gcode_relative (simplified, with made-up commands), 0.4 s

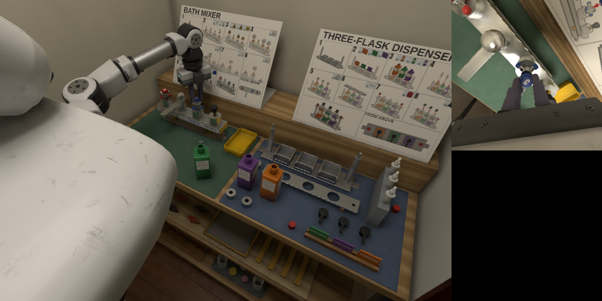R 807 125 154, 0 0 -100, 82 -57 0, 21. Camera 97 -315 676, 66 30 -69, 40 -91 -1

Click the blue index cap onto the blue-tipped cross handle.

G91 G1 X0.2 Y0.8 Z-7.8 A0.0 B-0.5 C0.0 S10.6
